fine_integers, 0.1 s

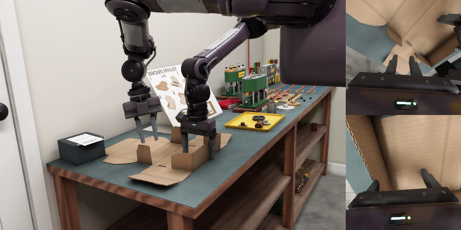R 450 -28 13, 3 0 -100, 100 7 3, 91. L 518 129 103, -18 0 -98, -69 -71 13, 30. Base. Camera -139 782 397, 63 -74 -24, -77 -64 -6
44955,-2843,1341,21271,22894,314,9068,51824,12913,10334,28303,-11585,-2565,2994,0,0,0

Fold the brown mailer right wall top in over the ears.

44839,-3048,200,21529,22875,-20,8989,52990,13043,10151,28914,-9241,-3059,2993,0,1,2
